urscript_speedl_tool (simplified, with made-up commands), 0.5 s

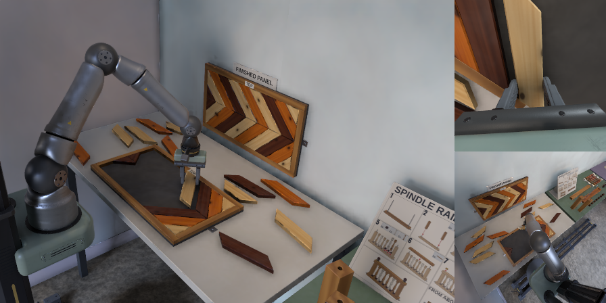R -83 863 1313, 1 100 1, -100 1 6, 43. Base. Camera 888, 3 49 87, 100 -6 0

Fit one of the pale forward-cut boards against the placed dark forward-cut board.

speedl(in_tool([0.000, 0.000, 0.012, 0.00, 0.00, 0.00]), a=5)
rq_move(178)
set_base([0.000, 0.000, 0.000])
